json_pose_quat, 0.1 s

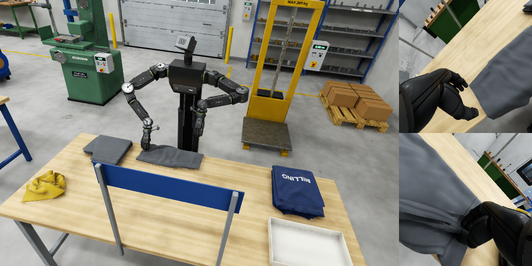R 498 -181 17, 0 0 -100, 99 14 0, 18, tips 13 24 104, 17 54 105, 3 56 105, -10 54 102, -23 55 92. L 476 190 233, -21 0 -98, -98 0 21, 48, tips 12 -9 105, 18 -70 105, 3 -69 105, -11 -70 102, -23 -72 91. Base. Camera 1745 409 1155, -80 -13 -58, -21 98 7
{"right": {"position": [0.498, -0.181, 0.017], "rotation": [0.000, -0.654, -0.756, 0.002], "gripper": 0.018, "thumb": [0.013, 0.024, 0.104], "index": [0.017, 0.054, 0.105], "middle": [0.003, 0.056, 0.105], "ring": [-0.010, 0.054, 0.102], "little": [-0.023, 0.055, 0.092]}, "left": {"position": [0.476, 0.190, 0.233], "rotation": [0.073, 0.703, -0.704, -0.073], "gripper": 0.048, "thumb": [0.012, -0.009, 0.105], "index": [0.018, -0.070, 0.105], "middle": [0.003, -0.069, 0.105], "ring": [-0.011, -0.070, 0.102], "little": [-0.023, -0.072, 0.091]}, "base": [0.000, 0.000, 0.000]}

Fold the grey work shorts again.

{"right": {"position": [0.498, -0.182, 0.016], "rotation": [0.001, -0.654, -0.756, 0.003], "gripper": 0.025, "thumb": [0.013, 0.021, 0.105], "index": [0.018, 0.059, 0.106], "middle": [0.003, 0.058, 0.105], "ring": [-0.010, 0.058, 0.102], "little": [-0.023, 0.059, 0.091]}, "left": {"index": [0.018, -0.069, 0.105], "middle": [0.003, -0.070, 0.105]}}
